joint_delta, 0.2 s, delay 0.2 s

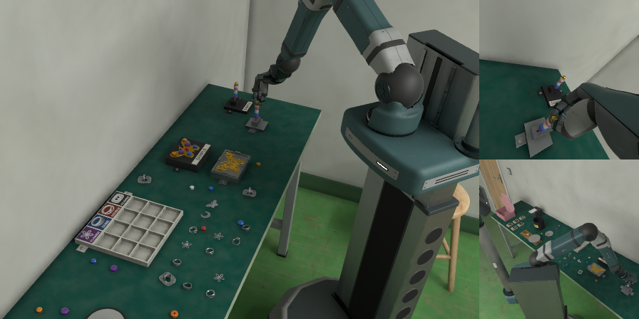R joints 87 54 105 -15 13, 113 -573 105, 14 1 -99, -13 -99 -3, 0, tips 12 39 122, 24 58 126, 6 49 123. Torso joints 777. Base. Camera 965 846 1083, -39 -70 -60, -89 45 6

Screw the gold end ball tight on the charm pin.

R500500500500500505t500496500i500503500m500504500 B500500500
